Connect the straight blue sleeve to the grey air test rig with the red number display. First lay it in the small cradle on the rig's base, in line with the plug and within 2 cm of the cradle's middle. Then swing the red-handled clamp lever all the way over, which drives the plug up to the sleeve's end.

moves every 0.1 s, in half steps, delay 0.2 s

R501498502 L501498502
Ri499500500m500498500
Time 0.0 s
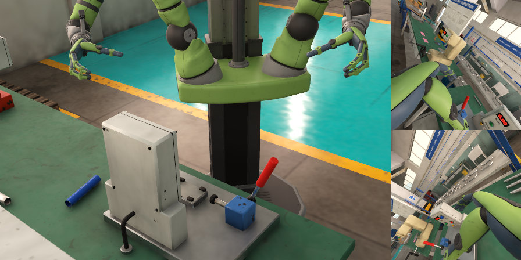C530 R426626577580521444441511420118t515472641i523610644m506610644e444547675 L585619543420536452448496585118t515527641i523390644m506390644e632547669

Ri497500500m499475497
Ri495500500m498442479
Ri494500500m500433451
Ri495500500m502456450
Rm502484464
hold
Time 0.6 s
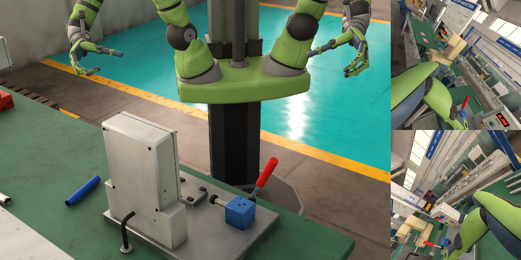C530 R426626577580521444441511420093t515472641i518610644m505550618e444547675 L585619543420536452448496585118t515527641i523390644m506390644e632547669

Rm500499493
hold
hold
hold
hold
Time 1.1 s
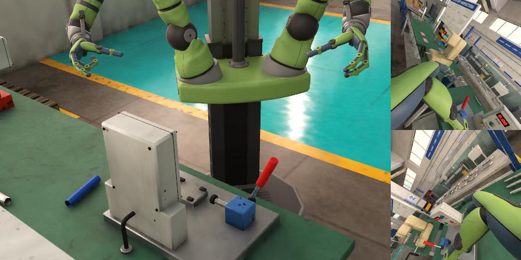C530 R426626577580521444441511420085t515472641i515610644m506533581e444547675 L585619543420536452448496585118t515527641i523390644m506390644e632547669

Re497502506
hold
hold
Re494502510 L502498504
hold
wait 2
